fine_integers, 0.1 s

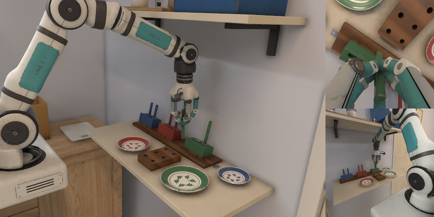R 609 -106 158, 4 0 -100, 33 94 1, 7, tips 0 -11 147, 11 -3 147, 7 10 147, -7 10 146, -11 -3 146. Base. Camera -75 -838 534, 59 74 -32, 79 -61 4
60866,-10553,15778,5167,30591,64,713,0,-1072,14671,1061,-332,14678,670,982,14722,-729,964,14630,-1111,-330,14629,0,0,0

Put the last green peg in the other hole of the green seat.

65869,-10558,15273,5125,30344,67,0,0,-183,14180,-210,68,13904,-106,-199,13943,72,-20,13956,169,-11,13945,-4,2,1
